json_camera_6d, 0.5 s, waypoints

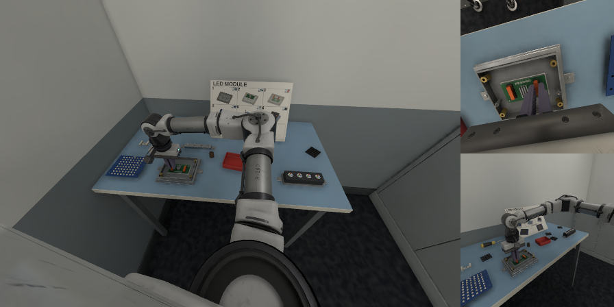R -264 56 696, 0 69 72, -100 -6 6, 7. Base. Camera 579, 0 -69 -72
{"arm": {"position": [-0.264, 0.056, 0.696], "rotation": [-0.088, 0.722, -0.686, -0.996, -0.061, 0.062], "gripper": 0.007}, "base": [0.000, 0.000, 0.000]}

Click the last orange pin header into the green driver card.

{"arm": {"position": [-0.264, 0.060, 0.700], "rotation": [-0.087, 0.722, -0.686, -0.996, -0.061, 0.062], "gripper": 0.000}, "base": [0.000, 0.000, 0.000]}
